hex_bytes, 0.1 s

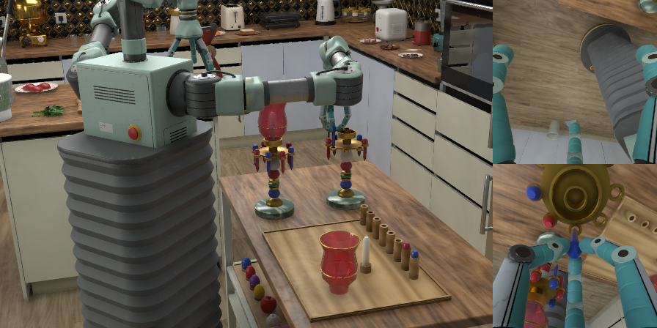R 251 607 1972, 0 100 0, 11 0 -99, 14, tips 0 -15 146, 13 7 147, -13 8 146. L -201 434 2174, 0 100 0, 83 0 -55, 142, tips 0 82 147, 71 -41 147, -71 -41 147. Base. Camera 883, -1 34 94, 100 4 0

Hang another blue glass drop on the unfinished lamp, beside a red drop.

8007FC89E800800800FFF800800800800800800800800800800800800800800800000800800800800800800800800800800800800
